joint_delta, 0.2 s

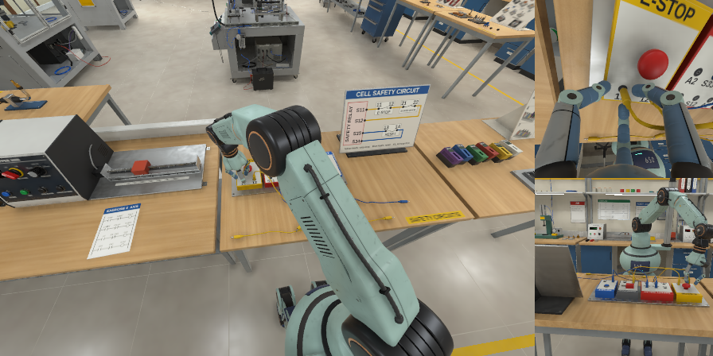R joints -27 49 71 -13 61 141, 526 244 75, -4 -17 -99, -29 -94 17, 34, tips 0 -30 149, 19 11 146, -19 11 147. Torso joints 275. Base. Camera 45 200 716, 58 -8 -81, -14 -99 0

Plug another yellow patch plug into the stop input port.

R523464560555422488495t500508497i500500500m500500500 B500500500
